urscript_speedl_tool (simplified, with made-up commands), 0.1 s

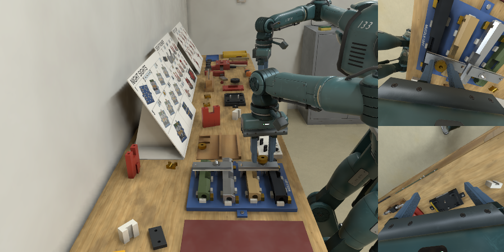R 296 387 1364, 0 100 0, -35 0 -93, 110. L 172 441 763, 0 100 0, -100 0 -1, 33. Base. Camera 510, -2 41 91, 100 6 0

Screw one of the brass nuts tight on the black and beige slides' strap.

right: speedl(in_tool([0.000, 0.000, 0.000, 0.00, 0.00, 0.00]), a=5)
right: rq_move(0)
left: speedl(in_tool([0.002, 0.002, 0.009, 0.04, 0.00, -0.21]), a=5)
left: rq_move(255)
set_base([0.000, 0.000, 0.00])
